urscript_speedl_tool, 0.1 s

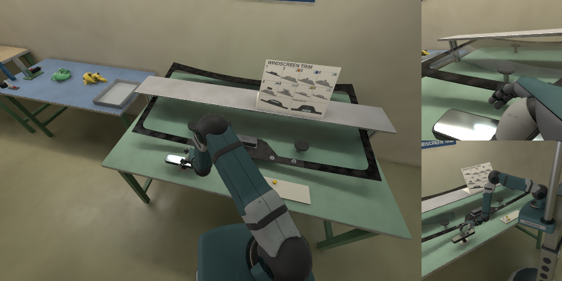R -163 835 560, -69 70 17, 24 0 97, 79, tips 15 0 124, 24 94 126, 6 94 126. Base. Camera 1749, 0 77 64, 100 0 0

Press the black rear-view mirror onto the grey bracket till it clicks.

speedl(in_tool([-0.071, -0.002, 0.071, 0.00, 0.00, 0.00]), a=5)
rq_move(46)
set_thumb([0.000, 0.000, 0.000])
set_index([0.000, 0.000, 0.000])
set_middle([0.000, 0.000, 0.000])
set_base([0.000, 0.000, 0.00])
